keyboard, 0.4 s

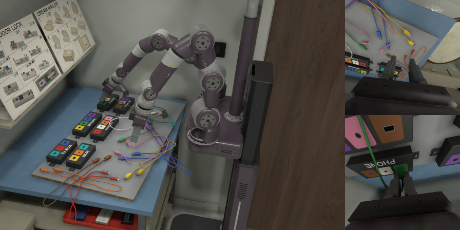R -326 999 1837, -52 84 15, -27 0 -96, 15. L -103 872 1292, -24 97 2, -9 0 -100, 36. Base. Camera 1074, 3 51 86, 100 -6 0

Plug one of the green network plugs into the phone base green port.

R> a4 r9 w1 j1 x10
